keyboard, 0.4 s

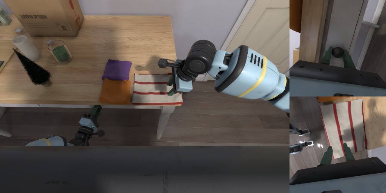R 105 478 334, -24 96 16, 0 -17 99, 35. L -243 660 342, 25 5 97, 1 100 -5, 34. Base. Head 0 58. Camera 1335, 0 85 53, 100 0 0

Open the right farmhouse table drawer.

L> a1 f1 s41 x34
